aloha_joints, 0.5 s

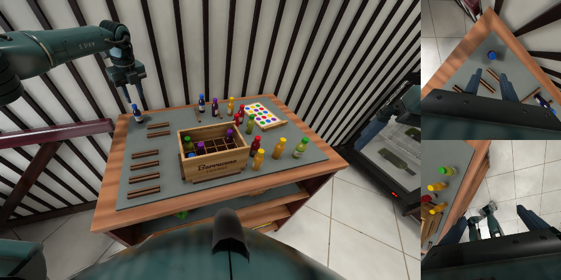R joints 135 77 -113 122 -71 103 -110, 335 -335 231, 0 0 -100, -43 -90 0, 110. L joints 104 33 -112 51 -80 84 -112, 628 342 154, 9 12 -99, 78 -62 0, 40. Torso joints 386. Base. Head 5 45. Camera 110 7 466, 70 6 -71, 9 -100 0
[1.818, 0.568, -1.953, 0.889, -1.392, 1.458, -1.962, 0.36, 2.363, 1.350, -1.980, 2.132, -1.236, 1.794, -1.917, 1.00, 0.386, 0.000, 0.000, 0.000, 0.087, 0.786]

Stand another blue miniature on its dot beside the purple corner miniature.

[1.745, 0.518, -1.944, 0.688, -1.401, 1.413, -2.121, 0.36, 2.363, 1.350, -1.980, 2.131, -1.236, 1.794, -1.917, 1.00, 0.386, 0.000, 0.000, 0.000, 0.085, 0.786]
